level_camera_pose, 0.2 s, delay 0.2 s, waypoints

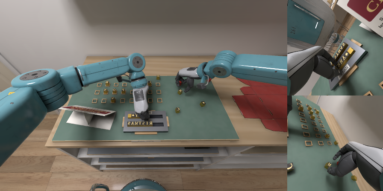R 188 451 410, 0 100 0, -59 0 81, 18, tips 15 24 124, 16 70 126, 6 44 74. L 13 472 268, 32 95 -1, -1 2 100, 5, tips 15 -33 124, 16 -61 125, 6 -45 64. Base. Head 0 52. Camera 519, 0 78 62, 100 0 0
R547613352500600500441500581018t500500500i500500500m500500500 L503618317532595499499502600005t500500500i500500500m500500500 B500500500 E500500

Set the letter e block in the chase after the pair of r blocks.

R547619353500600500441500581010t500505500i499494500 L503619317531595498499502600005t500501500i500499500 E499500
